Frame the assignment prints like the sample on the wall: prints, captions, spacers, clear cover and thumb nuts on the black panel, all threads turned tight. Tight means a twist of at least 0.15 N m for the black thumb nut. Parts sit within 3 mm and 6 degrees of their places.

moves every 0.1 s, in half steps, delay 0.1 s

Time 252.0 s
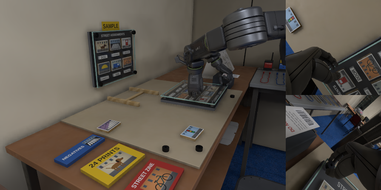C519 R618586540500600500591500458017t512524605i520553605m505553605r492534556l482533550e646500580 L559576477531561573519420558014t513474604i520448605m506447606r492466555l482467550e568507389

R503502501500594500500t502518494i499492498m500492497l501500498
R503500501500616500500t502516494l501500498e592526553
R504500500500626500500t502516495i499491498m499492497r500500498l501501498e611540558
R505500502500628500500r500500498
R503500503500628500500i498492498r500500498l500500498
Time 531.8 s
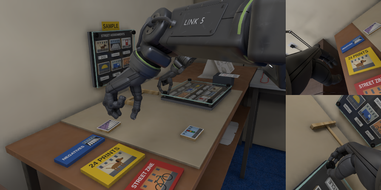C519 R530586509500600500405500532018t509524604i521554605m504556605r492536547l482535543e615510527 L492551358500600500596500470025t512480604i520442606m505441605r492466555l482467550e551503285

Rt501497500i500503500
hold
Rt501498500r500498502l500499501
Rt502498500i499501500r500498505l500498504
R502498499500480500500t502496500i499504500m501504500r500499504l500499503
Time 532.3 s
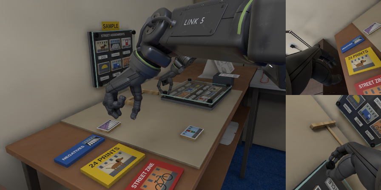C519 R530586509500600500405500532024t511521604i520557605m504558605r492534549l482534544e615510527 L492551358500600500596500470025t512480604i520442606m505441605r492466555l482467550e551503285

R504494500499444498500r500500503
R503492501499416498500r500500502l501499502
R501492502498410501500m500501500l501499503
R499492503500416504500i500501500r500500502
R497494503500422504500
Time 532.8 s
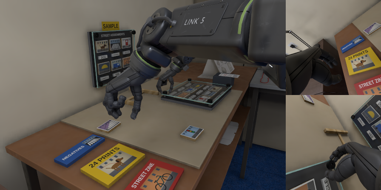C519 R530586509502600500401502485031t512518604i520561605m505562605r492534553l482532548e617507527 L492550358500600500596500470025t512480604i520442606m505441605r492466555l482467550e551503284

R499496503501418502500r500500502l500500501
R500498500499408503500l500500501
R498496496497392503500
R498496496497380503500e431528487
R498496495496370502500m500499499
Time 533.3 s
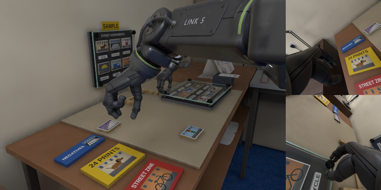C519 R530586510502600501432502427032t512518604i520562605m505562605r492534555l482532550e610511526 L492551358500600500596500470025t512480604i520442606m505441605r492466555l482467550e551503285

R498496495496368502500t501507499i500496500m500496499
R499496494496374502500t500501500i500498500m500498500e399516464
R502496495498388501500t501505500i500498500m500498500
R502498495500402500500t500497501m500500501e405486459
R502498499500428500500t500504500i500497500m500498500e423476465
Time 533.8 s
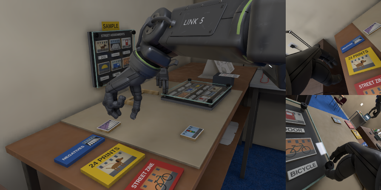C519 R529586509500600500508500400025t513521604i520559605m505559605r492534555l482532550e592514520 L492551358500600500596500470025t512480604i520442606m505441605r492466555l482467550e552503284

Rt500498500i500499500m500500501
R502496504502482499500t500499500m500499500
hold
hold
hold
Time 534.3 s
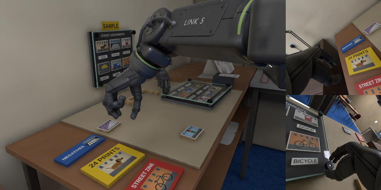C519 R529585509500600500526500403025t513520604i520558605m505558605r492534555l482532550e586511517 L492550358500600500596500470025t512480604i520442606m505441605r492466555l482467550e552503284

R502502499m500501500
R504506498t500502500i500498500m500497500
R504506498t500504500i500496500m500495500
Rt500504500i500496500m500495500
Rt500504500i500495500m500496500
Rt500499500i501500500m500499500
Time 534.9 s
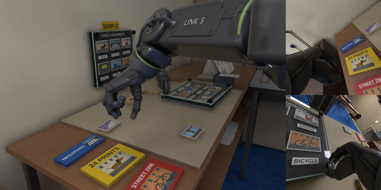C519 R529586509500600500526500403019t513523604i520554605m505554605r492534555l482532550e585511517 L492551358500600500596500470025t512480604i520442606m505441605r492466555l482467550e552503284

Rt501510498i499496499m500495498r500500499
Rt502521493i499491497m500490495r500500498l500500498
Rt503528488i498487495m499487493l501500498
R502498499500502500500r500500498
R502498499500512500500t501519493i498491497m499489496r500500498l501501498
R502498499500526500500t500517495i499492498m500490497r500500498
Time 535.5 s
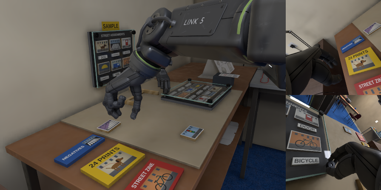C519 R530587509500600500525500403013t514526604i520552605m504552604r492534553l483532548e586511518 L492551358500600500596500470025t512480604i520442606m505441605r492466555l482467550e552503284

R502498499500546500500t500516495m501491497r500500498l500500498e532492517
R502498499500566500500t501514495i499494498r500500498l500500498
R502500499500578500500t501512496i499496498m500493497r500500498
R502500499501586502500t503510497i499498499m499494497r500500498l500500498
R502498499499588503500r499501498l500501498
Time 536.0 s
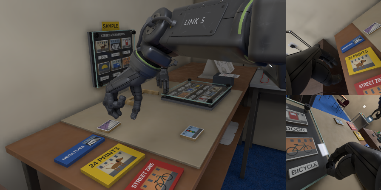C519 R530587509501600501488501401014t509525604i520550604m506553605r492534550l482533545e596509522 L492550358500600500596500470025t512480604i520442606m505441605r492466555l482467550e552503284

R502498499499588503500t507514496i499496499m499490496
R502498499498588501500t508517494i498494498m500489496
R502498499498582501500t509518494i498492498r500501499l500501500
R504498498498560501500i498491497
Rt511517495r500501499l500501499
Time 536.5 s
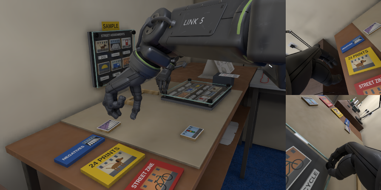C519 R529587509501600500434501425013t507526603i520551605m506552605r491535548l482535543e608507526 L492551358500600500596500470025t512480604i520442606m505441605r492466555l482467550e552503284

R504498498t512515495i498493497m498491496r500501499
Rt514513496i499495498
Rt513511497i499496499m499493497
Rt512510498i499496499
Rt506505499i499498499m500496499
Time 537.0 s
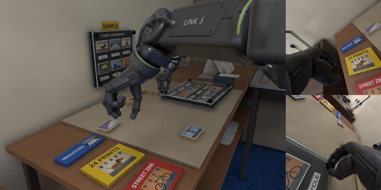C519 R529587509500600500427500431013t508526604i520552605m505552605r492536547l482535542e610507526 L492551358500600500596500470025t512480604i520442606m505441605r492466555l482467550e552503284

Rt499500500i500499500m499500500
Rt499499500i500501500m500501500
Rt500499500i500501500m500502500
Rt501498500i500502500m500502500
Rt501497500i500503500m500502500
Rt501496500i500503500m500503500
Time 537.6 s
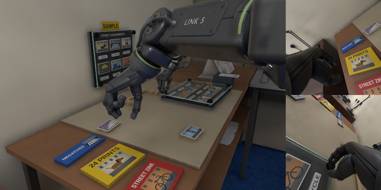C519 R530586509500600500427500432019t506523604i520554605m505556606r492536547l482535542e610507526 L492551358500600500596500470025t512480604i520442606m505441605r492466555l482467550e552503284

Rt501497500r500500501l500500501
hold
hold
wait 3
Rt506502501i500498500m500496499r500498508l501498507
R500500500t506504501i500496500m500494499
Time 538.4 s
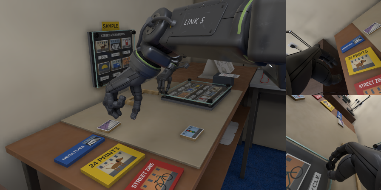C519 R530586509500600500427500431023t508521604i520556605m505557606r492535549l482535545e610507526 L492551358500600500596500470025t512480604i520442606m505441605r492466555l482467550e551503284

Rt504504501
Rt501505500m500497500
Rt501507498i499498499m500497499
Rt502517494i498493498m500492497r500500498l500500498
R503498501500502500500t503525490i498489496m500488494
R502498499500512500500t502516494i499493497m500492496r500500497
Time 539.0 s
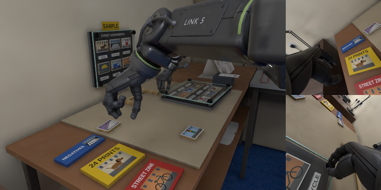C519 R530587509500600500427500432014t513526604i520552605m505553605r492534554l482533549e609507526 L492551358500600500596500470025t512480604i520442606m505441605r492466555l482467550e551503284

R502498499500526500500t501516494i499491497m499490496l501500498e516502502
R502498499502544499500t501515495i499492498m499491496r500500498
R503498501502556499500t502516495r500500498l501500498e526494504
R502498499501564502500e523492503
R502498499501566502500t503512496i498494498m500492497r500500498l500500498e525500502 Le498500501
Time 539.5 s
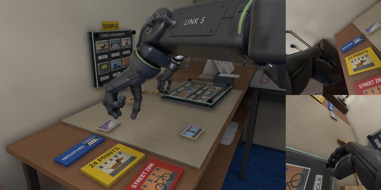C519 R530587509501600501411502455013t510527604i521551605m505553605r492534551l483533546e613506527 L492551358500600500596500470025t512480604i520442606m505441605r492466555l482467550e552503284

R502498499499568503500t505513496m500491497r500500498l500500498
R502498499498568501500t507514496i498493498r500500498
R502498499498570501500t509516495i498492498m500488496r500501498l500501498
R501498502501572502500i498493498
R501498502501572502500t512514496m499490496
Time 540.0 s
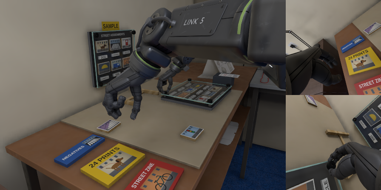C519 R530587509501600500400501500012t505527603i521550605m506554605r492534548l482534543e617507527 L492551358500600500596500470025t512480604i520442606m505441605r492466555l482467550e551503284

R503498501501570502500t514511497i498495498m498492497r499501499l500501499
R502498499501552502500t513508498i498496498m498493497
R502498499t512506499i498497499m499494498
Rt508506499r500501500
R501498502500506500500t505510497i498495498m500491496
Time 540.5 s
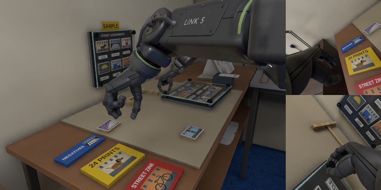C519 R530586509500600500405500531014t512526604i520551605m504554605r491535547l482535543e615510527 L492551358500600500596500470025t512480604i520442606m505441605r492466555l482467550e551503284

Rt505513496i498493498m500490496
R503498501
Rt505514496r500500499
Rt503507498i499497499m500495498
Rt500499500i500500499m500499500r500500501
Ri500501500m500501500r500500501
Rt500498500i500502500m500501500
Rt501498500i500502500m500502499
Rt501497500i500503500m500503500
Ri499503500m500503500
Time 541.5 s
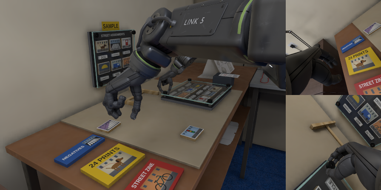C519 R530586509500600500405500533019t512523604i521554605m504556605r492536548l482535542e615510527 L492551358500600500596500470025t512480604i520442606m505441605r492466555l482467550e551503284

Rt500498500i499503500
Ri500501500
Ri500502500r500500501l500500502
R502498499500478500500t500496500i500505500m500503500r500500503l500499502
R504494498499442498500m501503500r500500504l501498505
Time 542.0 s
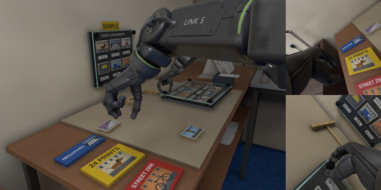C519 R530586509500600500405500530026t512520604i520558605m504559606r492536549l482535544e616510527 L492551358500600500596500470025t512480604i520442606m505441605r492466555l482467550e551503285

R504492498499416498500l500499503
R500490500500410500500r500498504l501498503
R499492503500416504500r500498503l500499502
R497494503500422504500r500499503l500499502
R499496503499418503500
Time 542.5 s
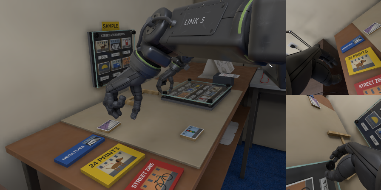C519 R530586509502600500403502474032t512517604i520561605m505561606r492534554l482532549e616507527 L492551358500600500596500470025t512480604i520442606m505441605r492466555l482467550e551503285

R500498500501408502500r500500501l500500501
R498498496499392503500
R498496496497380503500
R498496495496372502500t500501500m500499499
R499496494496368502500t501508499i500496500m500495499r500500499l500501500
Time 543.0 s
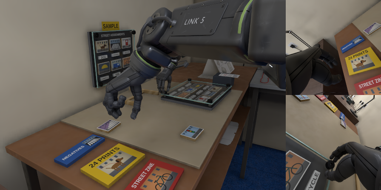C519 R530586510501600501446502416031t512517604i520561605m505561605r492534555l482532549e607512525 L492550358500600500596500470025t512480604i520442606m505441605r492466555l482467550e551503285

R500496496496374502500t500502500i500498500m500498500r499500500l500501501e397518465
R502496495498388501500t500506499i500497499m500497499r500500499l501500500
R502498495498402501500t500498500i500500501m500501500r500500501e401486461
R501498497500430500500i500500501e421470465
R501496502502458499500t500498501m500501501
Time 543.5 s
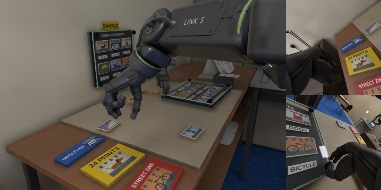C519 R529586508500600499518499402026t513520604i520559606m505558605r492534556l482532550e589513519 L492551358500600500596500470025t512480604i520442606m505441605r492466555l482467550e552503284

Rt499500501l500500501
Ri500500499
hold
hold
R503504501
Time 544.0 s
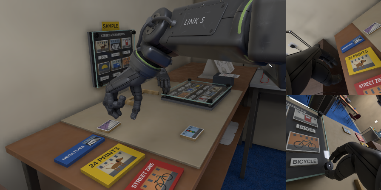C519 R529585509500600500526500403026t512520605i520559605m505559605r492534556l482532550e586510518 L492551358500600500596500470025t512480604i520442606m505441605r492466555l482467550e552503284

R505506502t500504500i500498501m500497500
R505506502t500506500i500492501m500495500
Rt500506500i500495500m500495500
Rt500506500i500493500m500494500
R502500499t501507498i499495499m500497499r500500499l500500499
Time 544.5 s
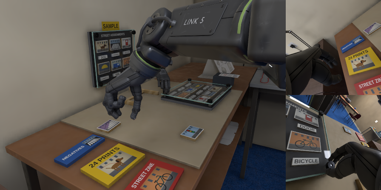C519 R530586509500600500526500403016t512524605i520553606m505554606r492534556l482532550e586511518 L492551358500600500596500470025t512480604i520442606m505441605r492466555l482467550e552503284

Rt503521492i498488496m499491496r500500498l500500498
R502500499500502500500t504532484i497483492m499486492r500500497
R502500499500512500500t504530486i498484493m499487493l501500498
R502498499500526500500t504531485i497483493m500486493r500500498l501501498
R502498499500546500500t505533484i497482493m500485493r500500498
R502498499500566500500t504532484r500500498l500500498
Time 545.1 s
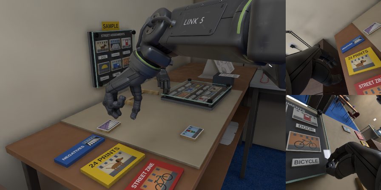C519 R530586509500600500518500402013t513526604i520551605m506553605r492534553l483533547e588511519 L492551358500600500595500470025t512480604i520442606m505441605r492466555l482467550e552503284

R502498499500578500500t502525489i498486495m498488494r500500498l500500498
R502498499500584500500t503520492i498491496m498490496r500500498
R502498499501586502500t506520493i497491497r500500498l500501498
R500498500499588503500t509521493m499487495r500500498
R500498500499588503500t511523492m498485494r500501498l500501498
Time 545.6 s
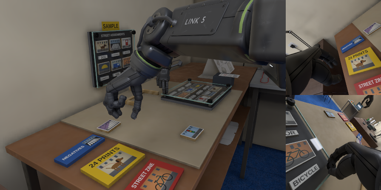C519 R530586509501600501464501407012t507527604i520548605m507555605r492534550l482534545e602509524 L492550358500600500595500470025t512480604i520442606m505441605r492466555l482467550e551503285

R498498501499584503500t512522492
R498498501499562503500t514519493i498494497m498488495r500501499l500501499
Rt516517494i498495498m498489495r500501499
Rt517515495i498497499m498489496
Rm499488495
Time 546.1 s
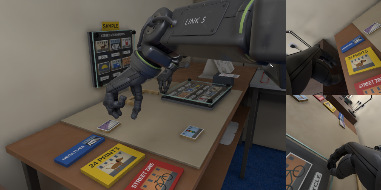C519 R531587509500600500428500431010t504528603i520547604m505555606r492535548l482535543e611508526 L492550358500600500596500470025t512480604i520442606m505441605r492466555l482467550e551503285

Rm500487495r499501499
hold
Rt500507498i500499500m499493498
Rt488495501i501502500m499501500r501499500
Rt487492502i501503501m500503501
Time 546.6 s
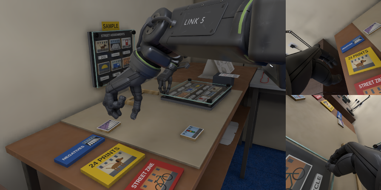C519 R530587508500600500427500432004t519533603i519545604m505554605r491536547l482535543e611508526 L492551358500600500596500470025t512480604i520442606m505441605r492466555l482467550e551503285

Rt488493501i501504500m500503500
Rt491494500i500504500m500503500
Rt491497499i500504500m500503500
Rt497494499i500510500m500505499r499500503l500499503
Rt501495500i500510501m500502500r499499503
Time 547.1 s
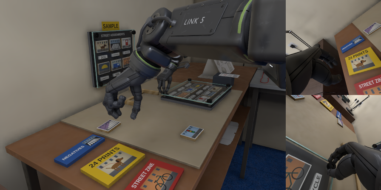C519 R530586509500600500427500432019t506523604i520551605m505559606r492535547l482535543e611508526 L492551358500600500596500470025t512480604i520442606m505441605r492466555l482467550e551503285

Rt505497501m501499500r500499506l500498505
Rt505500501i499502501l500500503
R502488499t504501501
R502470499t502501500r500500502l501500501
R504454500t501495500i500504500m500505500r500500502l501499502
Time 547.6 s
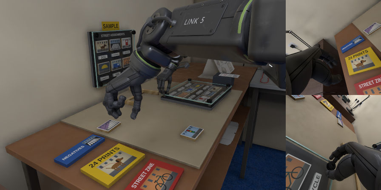C519 R530586509500600500427500432027t511520605i520559606m506558606r492534554l482534548e611507527 L492551358500600500596500470025t512480604i520442606m505441605r492466555l482467550e551503284

R507446501t501490500i500510500m500511500e514476502 Le499500503
R512442503t501485500i500515500m500515500
R518438505t501486500i500513500m500513500
R526436508
R534436511
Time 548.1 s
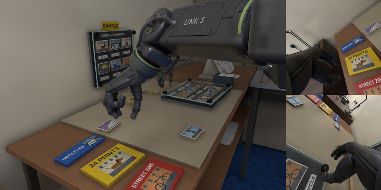C519 R532575510500600500427500432057t513505605i520575606m506574606r492534555l482533550e617503527 L492551358500600500596500470025t512480604i520442606m505441605r492466555l482467550e551503284

R538436511499500498500
R541438512
R539442513
R539446513
R536452512
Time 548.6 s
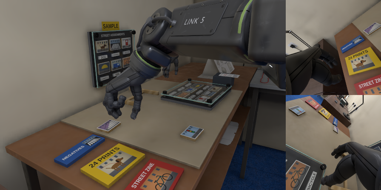C519 R539562512500600500427500432062t513502605i520576606m506576606r492534555l482533550e627503527 L492551358500600500596500470025t512480604i520442606m505441605r492466555l482467550e551503285

R534458511
R526468508
hold
R509492500
hold
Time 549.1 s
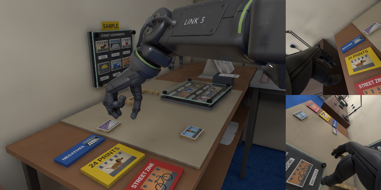C519 R544556514500600500427500432062t513502605i520576606m506576606r492534555l482533550e633503527 L492550358500600500596500470025t512480604i520442606m505441605r492466555l482467550e551503285

hold
R502498499
hold
hold
R501498497
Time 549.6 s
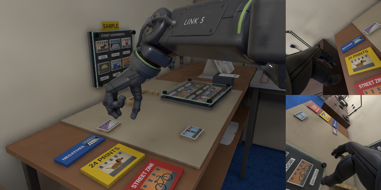C519 R544555514500600500427500432062t513502605i520576606m506576606r492534555l482533550e633503527 L492551358500600500596500470025t512480604i520442606m505441605r492466555l482467550e551503285

hold
hold
R502498499
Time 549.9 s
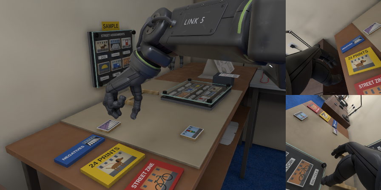C519 R544555514500600500427500432062t513502605i520576606m506576606r492534555l482533550e633503527 L492551358500600500596500470025t512480604i520442606m505441605r492466555l482467550e551503285

hold
hold
R502498499
done
